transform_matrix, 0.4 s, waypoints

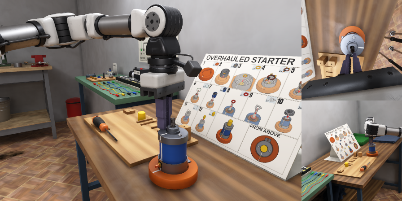R 616 -291 122, 0 -1 -100, -100 -3 0, 8. Camera 241 -568 298, 74 63 -25, 64 -77 -2
matrix: 0.029 -1.000 0.005 0.616 -1.000 -0.030 -0.010 -0.291 0.010 -0.005 -1.000 0.122; gripper: 0.008

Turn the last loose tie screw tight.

matrix: -0.793 -0.609 0.003 0.621 -0.609 0.793 -0.012 -0.295 0.005 -0.012 -1.000 0.122; gripper: 0.018
